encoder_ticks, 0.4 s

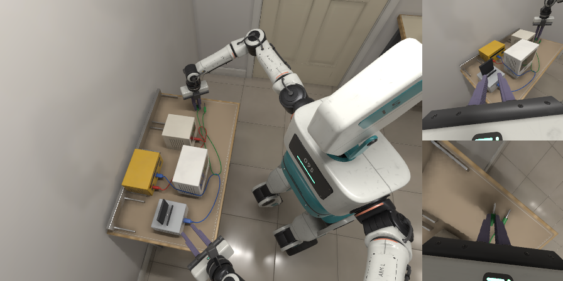R joints 60 95 -82 88 -87 68 86, 319 -608 30, 0 0 -100, -100 7 0, 11. L joints 127 26 -146 95 -153 -25 82, 560 13 243, 27 -78 -57, -95 -32 0, 29. Torso joints 328. Camera 507 182 1142, -14 -45 -88, -93 38 -4
2736,3129,1112,3051,1062,2826,3032,11,3495,2339,381,3126,306,1759,2983,29,328

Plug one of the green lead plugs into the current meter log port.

2740,3134,1121,3056,1062,2840,3033,0,3495,2339,381,3126,307,1759,2983,29,328
